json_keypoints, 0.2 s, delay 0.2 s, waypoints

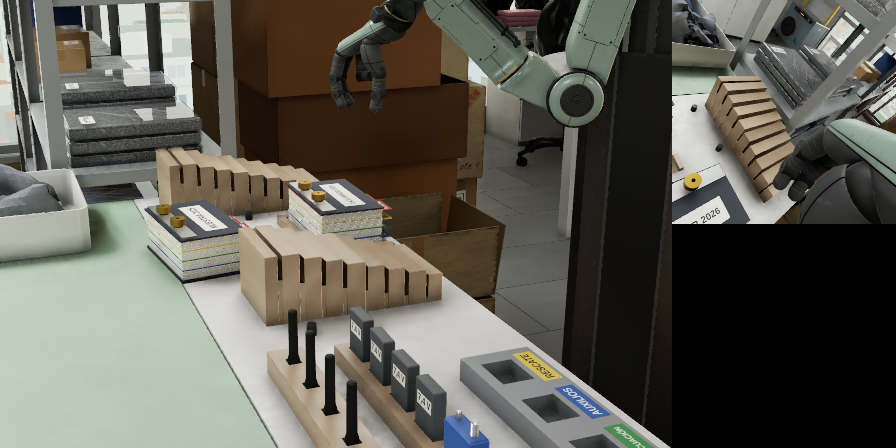R 215 -464 250, -1 0 -100, -26 -97 0, 54, tips 19 20 149, 31 93 150, 8 93 150, -13 48 80. Base. Camera 1785 358 583, -83 -46 -31, -48 87 -1
{"arm": {"points": [215.9, -464.0, 369.9, 224.8, -428.3, 249.8, 205.5, -499.8, 250.0], "thumb": [19.0, 19.7, 148.6], "index": [31.1, 93.0, 150.3], "middle": [8.4, 92.8, 150.0], "ring": [-13.3, 48.1, 79.5]}, "base": [0.0, 0.0, 0.000]}

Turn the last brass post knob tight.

{"done": true}
